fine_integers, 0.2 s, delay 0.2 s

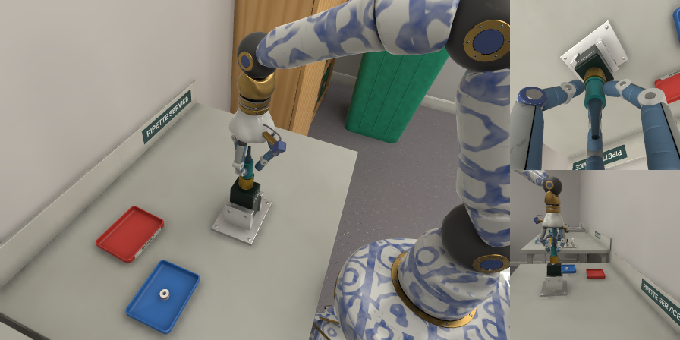R 491 -69 945, 0 1 -100, 90 43 0, 27, tips 0 -24 146, 17 10 145, -18 10 145. Base. Camera 319 432 1433, 21 -69 -69, -93 -37 9
49068,-6885,94510,-16700,-26566,-97,2680,0,-2364,14585,1745,1017,14528,-1762,1018,14531,0,0,0

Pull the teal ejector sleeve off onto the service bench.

49016,-6926,93917,-17432,-26137,-61,3208,0,-2296,14692,2018,1124,14658,-1996,1115,14661,-5,10,4
